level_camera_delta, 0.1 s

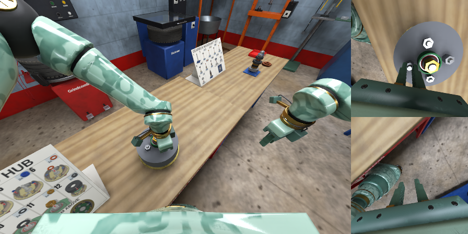R 345 395 213, 0 100 0, 93 0 36, 27. L -48 454 220, 0 100 1, -34 -1 94, 14. Base. Head 0 50. Camera 584, 0 77 64, 100 0 0

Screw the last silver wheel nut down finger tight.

R500500501 L500495500499499500500 B500500500
